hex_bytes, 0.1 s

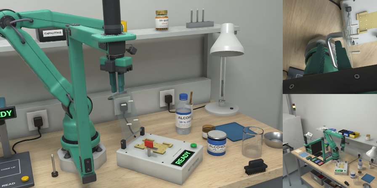R -98 316 1078, 1 100 0, 85 0 -53, 22. Camera 560, -1 30 95, 100 4 0

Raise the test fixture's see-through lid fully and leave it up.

7FA805730800800800CDA
